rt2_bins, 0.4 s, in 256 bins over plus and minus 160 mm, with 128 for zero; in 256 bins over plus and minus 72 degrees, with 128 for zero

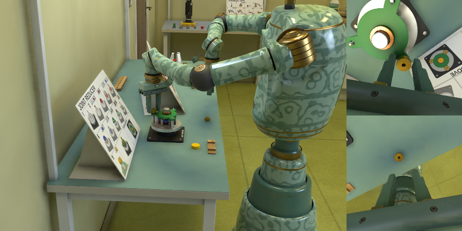R 330 -161 960, 0 -1 -100, -22 -98 1, 29. L 555 30 934, -1 -1 -100, 76 65 -1, 31. Base. Camera 307 1572 1538, 10 -92 -37, -99 -11 2

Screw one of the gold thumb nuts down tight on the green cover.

0 128 128 128 128 128 128 188 128 127 128 128 129 217 184 128 128 128
